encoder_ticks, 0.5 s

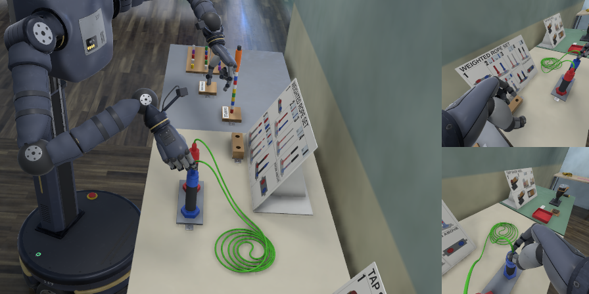R joints 32 41 -41 121 12 -90 105, 555 -211 194, 39 33 -86, 65 -76 1, 0, tips 18 37 124, 16 57 125, 6 44 69, -10 41 61, -21 40 56. L joints 85 72 -96 123 71 -38 58, 480 182 244, -8 -47 -88, -99 17 -1, 32, tips 14 -14 124, 15 -79 126, 6 -43 74, -10 -40 66, -22 -39 60. Torso joints 723. Base. Camera 930 -1209 1024, -23 78 -58, 93 34 9
2408,2519,1586,3421,2187,1023,3245,0,18,37,124,16,57,125,6,44,69,-10,41,61,-21,40,56,3015,2866,961,3451,2858,1617,2708,32,14,-14,124,15,-79,126,6,-43,74,-10,-40,66,-22,-39,60,723,0,0,2048

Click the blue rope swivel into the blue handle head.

2419,2520,1575,3417,2197,1017,3249,0,16,45,122,17,50,123,6,44,66,-10,41,60,-21,41,54,3017,2864,962,3450,2862,1615,2707,32,15,-14,124,15,-79,126,6,-43,74,-10,-41,66,-21,-39,60,722,0,0,2048
